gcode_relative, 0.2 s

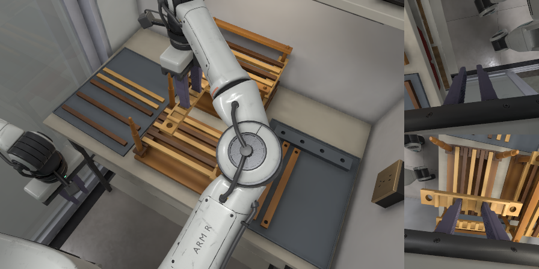R 555 -190 294, -2 -7 -100, 96 -29 0, 46. L 300 60 97, 0 0 -100, -95 32 0, 24. Base. Camera 128 -294 846, 50 8 -86, 22 -97 4

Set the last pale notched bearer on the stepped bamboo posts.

T1 G91 G1 X9.5 Y46.0 Z-5.8 A-0.2 B0.2 C0.4 S35.8
